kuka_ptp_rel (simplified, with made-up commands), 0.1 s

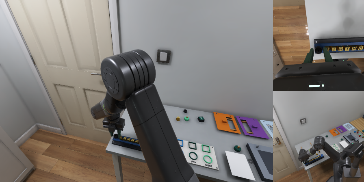R joints -86 47 86 0 48 -127, 162 504 853, 0 -1 -100, 54 -84 0, 33. Torso joints 447. Base. Camera -108 65 1506, 58 58 -57, 71 -71 0

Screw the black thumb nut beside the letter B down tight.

PTP_REL {A1 -0.10, A2 -0.04, A3 0.10, A4 -0.36, A5 -0.14, A6 -5.70}
